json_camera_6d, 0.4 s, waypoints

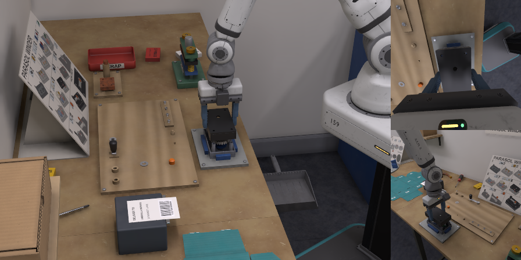R 65 -23 1770, 1 84 55, 99 -8 12, 70. Base. Camera 1020, 0 -84 -54
{"arm": {"position": [0.065, -0.023, 1.770], "rotation": [-0.144, -0.541, 0.829, 0.990, -0.083, 0.117], "gripper": 0.070}, "base": [0.000, 0.000, 0.000]}

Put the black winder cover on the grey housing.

{"arm": {"position": [0.066, -0.017, 1.773], "rotation": [-0.143, -0.540, 0.830, 0.990, -0.080, 0.119], "gripper": 0.064}, "base": [0.000, 0.000, 0.000]}
